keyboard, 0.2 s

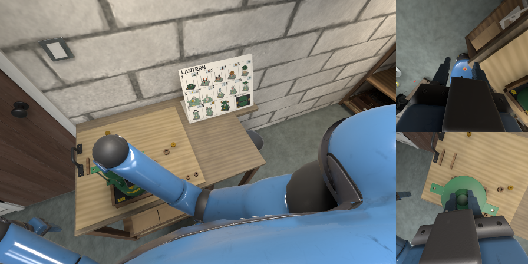R -286 551 260, -39 87 32, 64 0 77, 28. L -538 733 38, -8 100 3, 52 1 85, 54. Base. Camera 815, 0 83 56, 100 0 0

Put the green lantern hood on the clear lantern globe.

R> f8 x6
